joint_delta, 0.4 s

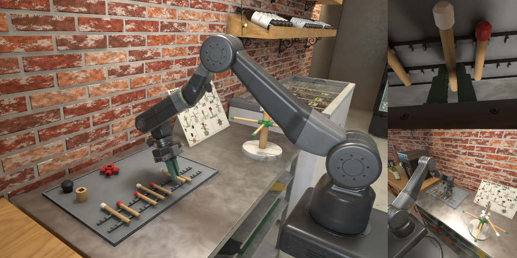R joints -10 65 61 4 78 8, 596 43 43, -42 0 -91, -1 -100 0, 11. Torso joints 539. Base. Camera 18 759 577, 54 -76 -35, -81 -59 5

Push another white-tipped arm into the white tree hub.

R500478501500522502489 B500500500
